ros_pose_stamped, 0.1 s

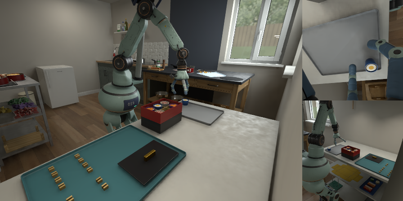R 381 162 920, 7 -6 -100, -72 69 -9, 113, tips 0 -111 126, 35 21 147, -36 21 146. Base. Camera 882 -679 1194, -64 69 -33, 73 68 0
pose: {position: {x: 0.3812, y: 0.1615, z: 0.9198}, orientation: {x: -0.394, y: 0.918, z: -0.042, w: 0.021}}
gripper: {position: 0.1131}
thumb: {thumb_x: 0.0000, thumb_y: -0.1113, thumb_z: 0.1263}
index: {index_x: 0.0354, index_y: 0.0206, index_z: 0.1468}
middle: {middle_x: -0.0358, middle_y: 0.0205, middle_z: 0.1465}
base: {forward: 0.0000, left: 0.0000, turn_left: 0.000}

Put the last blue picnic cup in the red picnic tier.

pose: {position: {x: 0.3705, y: 0.2125, z: 0.9078}, orientation: {x: -0.395, y: 0.918, z: -0.033, w: 0.016}}
gripper: {position: 0.1128}
thumb: {thumb_x: 0.0000, thumb_y: -0.1120, thumb_z: 0.1262}
index: {index_x: 0.0354, index_y: 0.0207, index_z: 0.1467}
middle: {middle_x: -0.0353, middle_y: 0.0206, middle_z: 0.1464}
base: {forward: 0.0000, left: -0.0002, turn_left: 0.000}
